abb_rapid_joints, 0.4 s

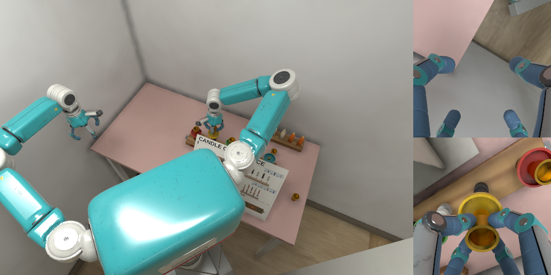R joints 92 85 -109 125 91 -61 94, 353 -353 187, 0 1 -100, 78 -63 -1, 22, tips 0 -18 122, 17 0 122, 0 17 122, -18 0 122. L joints 101 49 -86 86 -72 86 -101, 503 170 335, 1 0 -100, -92 -39 -1, 78, tips 0 45 123, 45 0 123, 0 -45 123, -45 0 123. Torso joints 545. Base. Camera -241 -1 1177, 48 -25 -84, -47 -88 0
T_ROB_R: MoveAbsJ [92.1,85.1,-109.1,125.4,90.7,-60.8,93.9], vmax, fine, tool0;
T_ROB_R: g_MoveTo 21.5;
T_ROB_R: Set_thumb [0.0,-17.6,121.6];
T_ROB_R: Set_index [17.4,0.0,122.2];
T_ROB_R: Set_middle [0.0,17.3,122.3];
T_ROB_R: Set_ring [-17.7,0.0,122.1];
T_ROB_L: MoveAbsJ [100.9,49.2,-85.6,86.1,-72.3,85.8,-101.2], vmax, fine, tool0;
T_ROB_L: g_MoveTo 77.6;
T_ROB_L: Set_thumb [0.0,45.5,122.9];
T_ROB_L: Set_index [45.0,0.0,122.8];
T_ROB_L: Set_middle [0.0,-45.5,123.0];
T_ROB_L: Set_ring [-45.1,0.0,122.9];
Set_torso [544.7];
Set_base [0.0,0.0,0.0];

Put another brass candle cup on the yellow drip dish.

T_ROB_R: MoveAbsJ [90.2,84.0,-109.7,124.6,88.9,-59.2,94.5], vmax, fine, tool0;
T_ROB_R: g_MoveTo 6.9;
T_ROB_R: Set_thumb [0.0,8.3,104.3];
T_ROB_R: Set_index [-18.6,0.0,94.2];
T_ROB_R: Set_middle [0.0,-19.5,92.7];
T_ROB_R: Set_ring [18.3,0.0,94.3];
T_ROB_L: MoveAbsJ [100.9,49.0,-85.6,85.8,-72.3,85.8,-101.3], vmax, fine, tool0;
T_ROB_L: g_MoveTo 77.9;
T_ROB_L: Set_thumb [0.0,45.6,122.9];
T_ROB_L: Set_index [45.3,0.0,122.9];
T_ROB_L: Set_middle [0.0,-46.0,123.0];
T_ROB_L: Set_ring [-45.4,0.0,123.0];
